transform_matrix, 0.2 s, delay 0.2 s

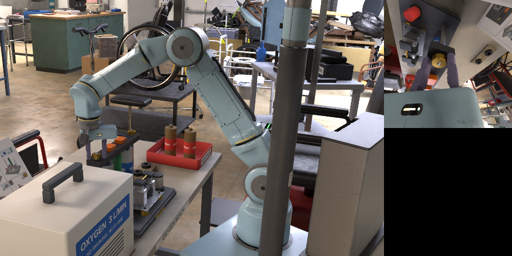R 548 205 238, 0 0 -100, 56 83 0, 34. Base. Camera -419 925 735, 59 -74 -32, -77 -64 4
matrix: -0.830 0.558 -0.004 0.548 0.558 0.830 -0.001 0.205 0.003 -0.003 -1.000 0.238; gripper: 0.034
base: 0.000 0.000 0.000

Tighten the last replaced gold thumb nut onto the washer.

matrix: -0.942 -0.334 -0.010 0.533 -0.334 0.942 -0.004 0.207 0.011 0.000 -1.000 0.238
